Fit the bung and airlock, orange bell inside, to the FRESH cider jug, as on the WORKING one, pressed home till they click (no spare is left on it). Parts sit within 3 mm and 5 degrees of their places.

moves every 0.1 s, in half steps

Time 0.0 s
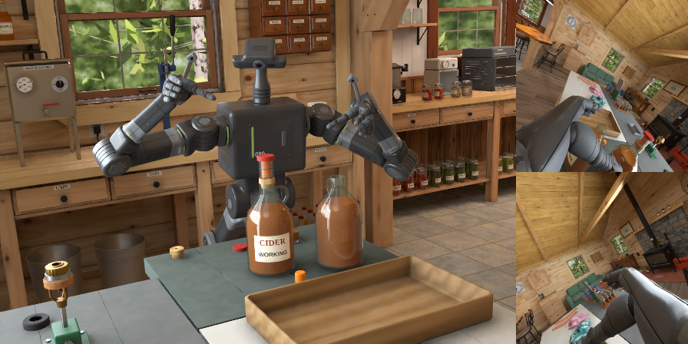C512 R460524622567522429438464431096t515488623i521606624m504606625r487607622l472604602e385575682 L561557659424529442443513581096t515512623i521394624m504394625r487393622l472396602e621606743

R502498502 L500498502
B500495503
B500484509
L498498500 B500469517
B501456524
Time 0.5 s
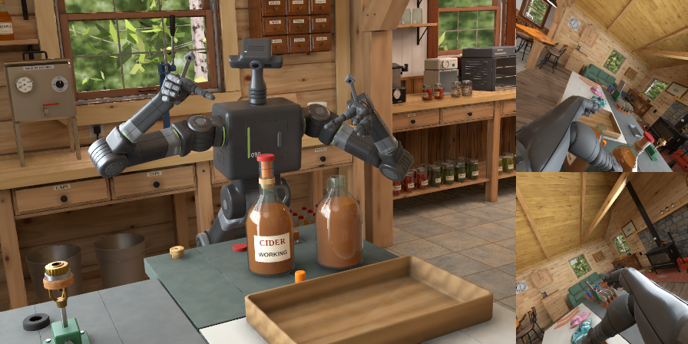C512 R459523618569522431440463429096t515488623i521606624m504606625r487607622l472604602e382575677 L558557659426529439440512579096t515512623i521394624m504394625r487393622l472396602e616606743

B501450527
B501453525
B501462521
B501476513
hold
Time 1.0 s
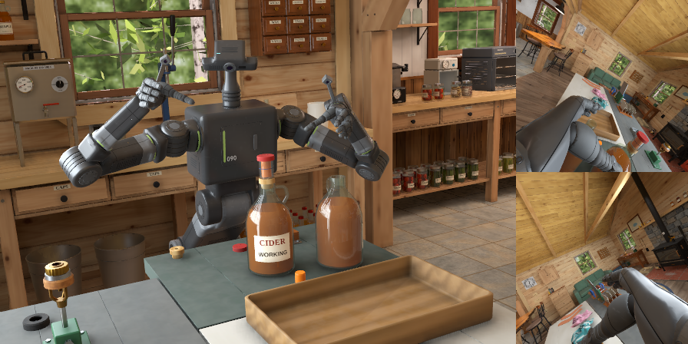C512 R449525606574522436445464424096t515488623i521606624m504606625r487607622l472604602e370575658 L545557654431530434435513575096t515512623i521394624m504394625r487393622l472396602e598606744

hold
hold
hold
hold
R492500498
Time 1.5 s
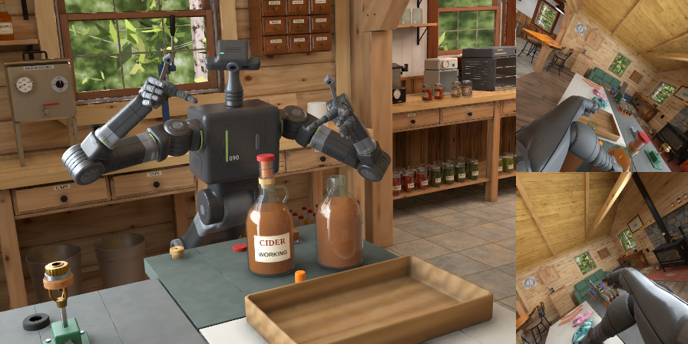C512 R450524607574522436445464424096t515488623i521606624m504606625r487607622l472604602e370575659 L546557655431529434435513575096t515512623i521394624m504394625r487393622l472396602e598606744

hold
hold
hold
hold
Ri498500500m500487500r500495501
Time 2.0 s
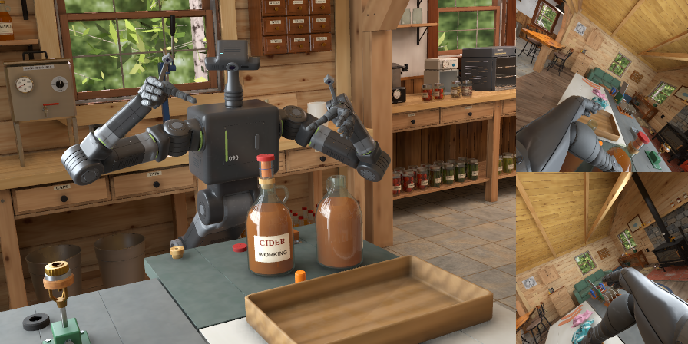C512 R450524607574522436445464424096t515488623i521606624m504606625r487607622l472604602e369575659 L546557655431529434435513575096t515512623i521394624m504394625r487393622l472396602e598606744

Ri496500500m500461491r500472499l501485506
Ri495500500m501444468r501440477l505454502
Rm502454454r502442452l507437477
Ri498500500m502477460r505467448l506453454
Rm501494479r503492468l504482457
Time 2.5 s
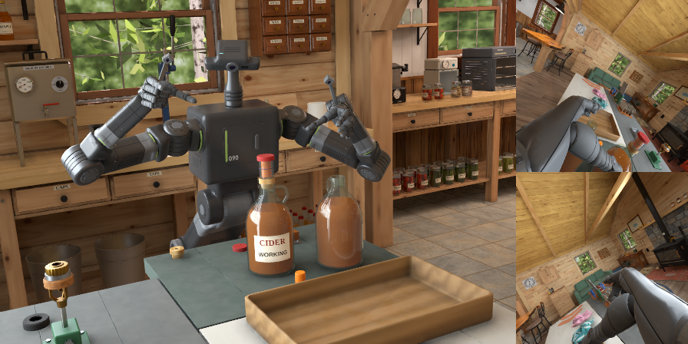C512 R450524607574522436445464424071t515488623i516605624m506544578r490540573l478537573e369575659 L546557654431529434435512575096t515512623i521394624m504394625r487393622l472396602e598606744

Rr500499492l500499479
Rr500500498l501500496
Rt500504501i500496501r499500498l501500498
R500500502t500510501i500490501
Rt500511501i500489501r500500498l500501498
Rt500513500i500487500
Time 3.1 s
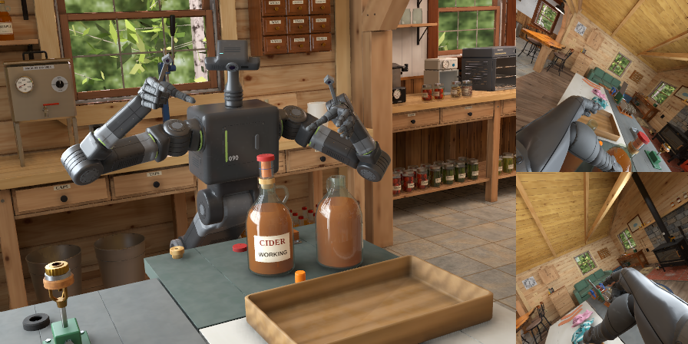C512 R450524607574522436445464424058t515497624i516596625m506544575r490540567l479539560e369575659 L546557654431529434435512575096t515512623i521394624m504394625r487393622l472396602e598606744

Rt500512500i500487500
R502498504t500504500i500495500
Rt501523499i501478499m500500498r500500498l500500498
Rt500504500i500498500m500500499r500501500l501500500
R502500502t501518498i501482498m500500499r500500499l500500499
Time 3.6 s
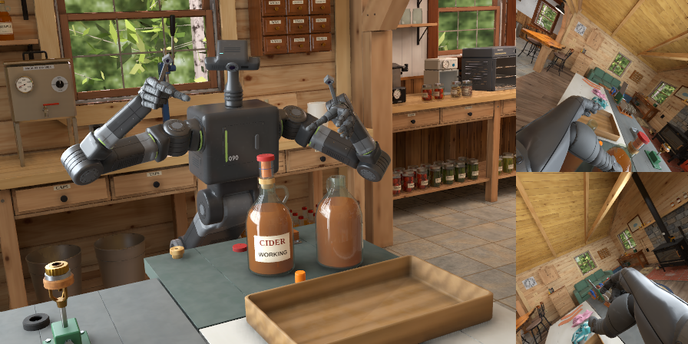C512 R450524607574522436445464424027t516517624i516575625m506544573r490540565l479539559e369575659 L546557654431529434435513575096t515512623i521394624m504394625r487393622l472396602e598606744

R506506500504498498500t499493500i499508500m500500501r500500501l500500501
R514516500510494492500t499494500e494496506
R520526500516490488500e492492510
R526538500522488484500e488488514
R530550500530488480500e488490512
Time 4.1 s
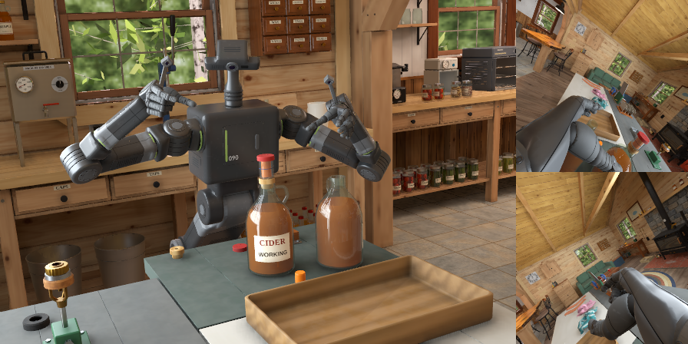C512 R454530607579522443448476418037t515511624i515582625m506544574r490540566l479539560e368574661 L546557655431529434435513575096t515512623i521394624m504394625r487393622l472396602e598606744

R534562503538486475500e488484516
R534572503546488469500e482484520
R530582504555490465500e480482524
R526594508565494461500e480478526
R518604512573502457500
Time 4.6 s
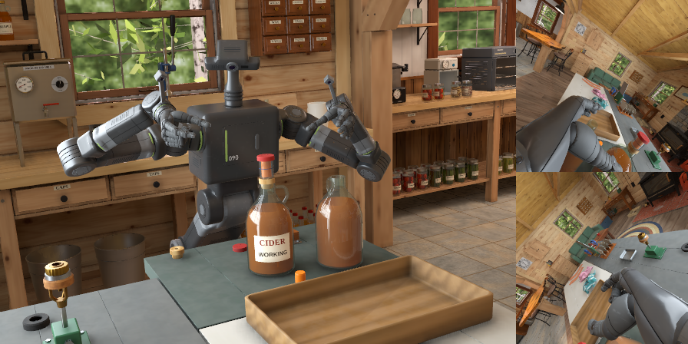C512 R462550608590519460456528415037t515511624i515582625m506544574r490540566l479539560e363570666 L546557654431529434435512575096t515512623i521394624m504394625r487393622l472396602e598606744

R510608516579510453500
R502612520585518451500
R492614524591528449500
R482612528595538449500e479476534
R473612534599546450500e481480536
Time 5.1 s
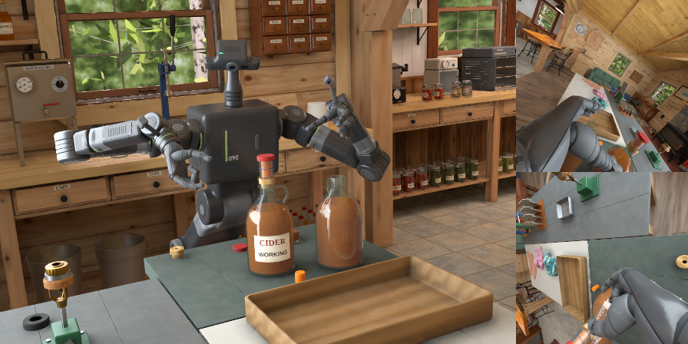C512 R462579613588511453473592470037t515511624i515582625m506544574r490540566l479539560e358563674 L546557655431529434435513575096t515512623i521394624m504394625r487393622l472396602e598606744

R467608537599554452500e481480538
R463602541599562456500
R459598547599568460500
R457586549595574461500
R457576551591576465500e489478536
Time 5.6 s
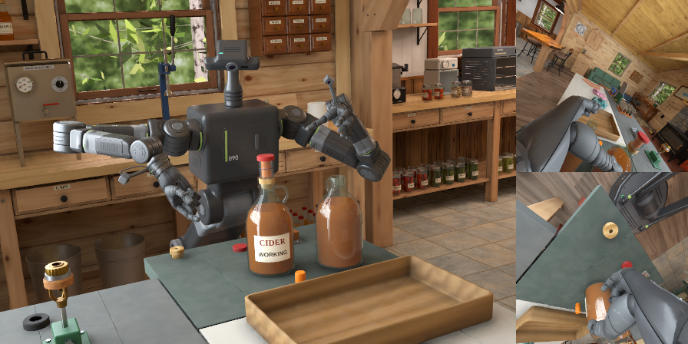C512 R451605623560533427521582554037t515511624i515582625m506544574r490540566l479539560e354557684 L546557655431529434435513575096t515512623i521394624m504394625r487393622l472396602e598606744

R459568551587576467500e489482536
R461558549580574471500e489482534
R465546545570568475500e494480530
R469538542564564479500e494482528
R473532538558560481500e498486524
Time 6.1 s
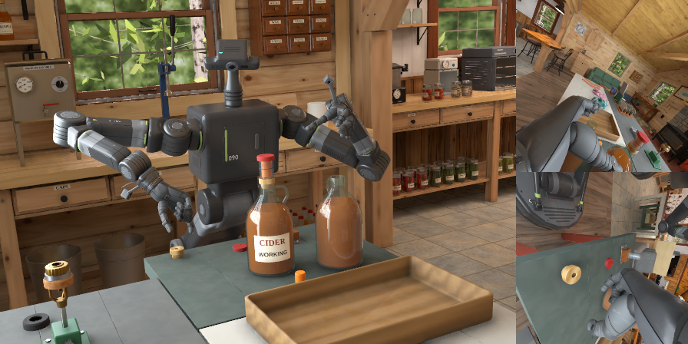C512 R440621635527571435575526560037t515511624i515582625m506544574r490540566l479539560e352552692 L546557655431529434435513575096t515512623i521394624m504394625r487393622l472396602e598606744

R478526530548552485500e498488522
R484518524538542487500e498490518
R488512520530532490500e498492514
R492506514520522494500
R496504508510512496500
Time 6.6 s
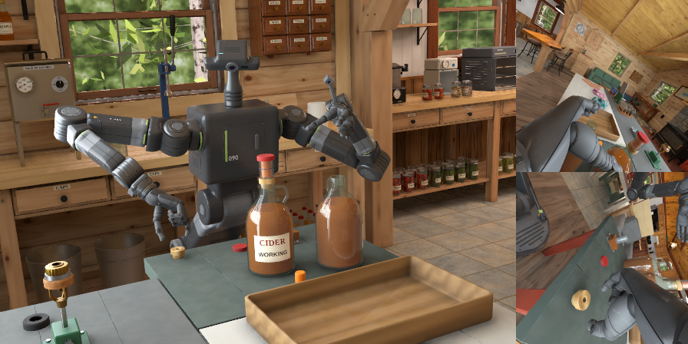C512 R435627641516588454594501534037t515511624i515582625m506544574r490540566l479539560e352550696 L546557655431529434435513575096t515512623i521394624m504394625r487393622l472396602e598606744

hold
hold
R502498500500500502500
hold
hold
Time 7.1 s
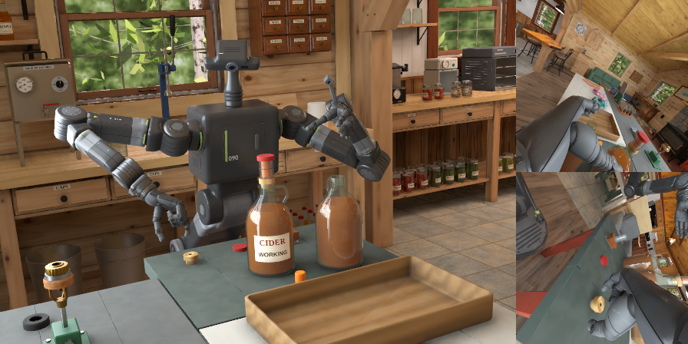C512 R435627642515588455595500532037t515511624i515582625m506544574r490540566l479539560e352549696 L546557655431529434435513575096t515512623i521394624m504394625r487393622l472396602e598606744

R516498486t500499500i500501500
R532498471t500498500i500502500
R547498459
R551498455
R547496459i500501500
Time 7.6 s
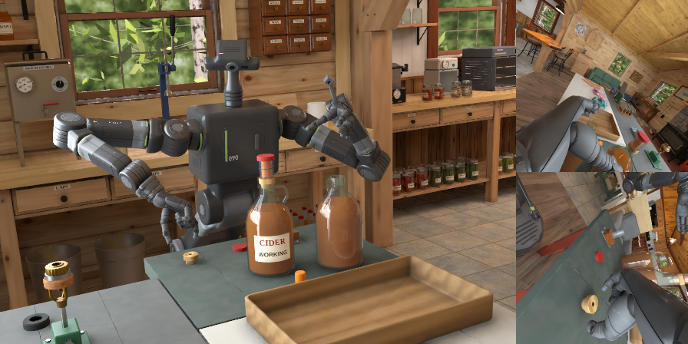C512 R443627634515588456595500532040t515509624i515584625m506544574r490540566l479539560e354555685 L546557655431529434435513575096t515512623i521394624m504394625r487393622l472396602e598606744

R536496469
R520496482
hold
hold
hold
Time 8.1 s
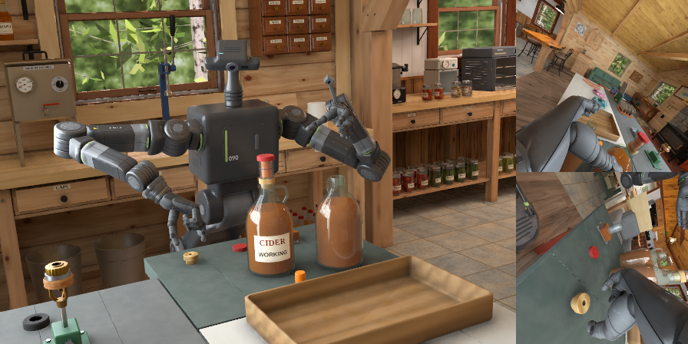C512 R447627630515588456595500532040t515509624i515585625m506544574r490540566l479539560e356560680 L546557655431529434435513575096t515512623i521394624m504394625r487393622l472396602e598606744

hold
R502498502
hold
R502496502
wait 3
R500514502t500504500i500496500
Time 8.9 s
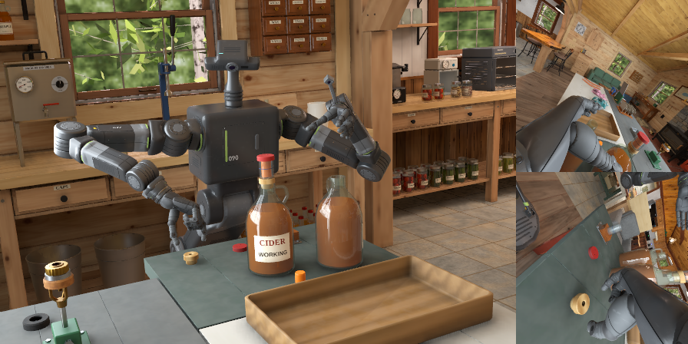C512 R447627630515588455595500532040t515509624i515585625m506544574r490540566l479539560e356559680 L546557655431529434435513575096t515512623i521394624m504394625r487393622l472396602e598606744

R500530502t501516499i501484499m500500498r500500498l500500498
R500540502t500504500i500496500m500500499r499500500l501500500
R500542502t500498500i500503500m500500501
R498536502m500500501r500500501l500500501
R500528502
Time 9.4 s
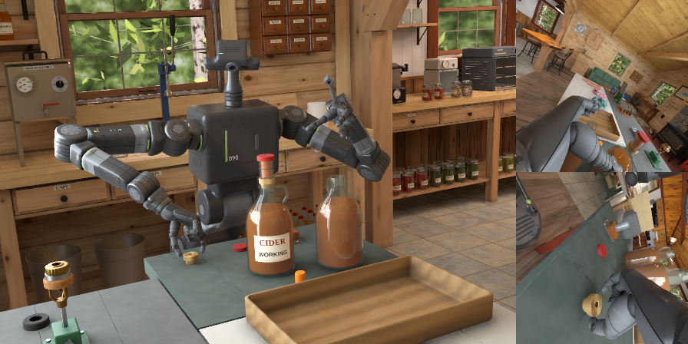C512 R447636630515588456595500532034t515513624i515581625m506544574r490540566l479539559e357562677 L546557654431529434435512575096t515512623i521394624m504394625r487393622l472396602e598606744

R502514500i500501500
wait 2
R500498502
hold
Rt500506500i500494500
R500498502500498500500t500512500i500489500
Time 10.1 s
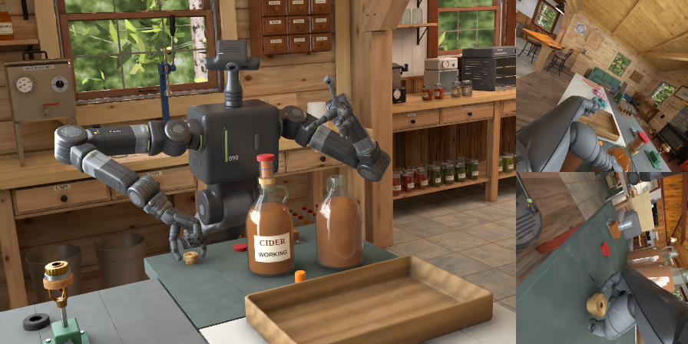C512 R447638630515588455595500532032t515515624i515579625m506544574r490540566l478539560e357563677 L546557655431529434435513575096t515512623i521394624m504394625r487393622l472396602e598606744

Rt500512500i500488500
Rt500503500i500497500
Rt501506499i501494499m500500498r500500498l501500498
Rt501511498i501488498m500500497r500500497
Rt501513497i501487497m500500497l501501497
Rt501514497i502485497m500500497r500500497
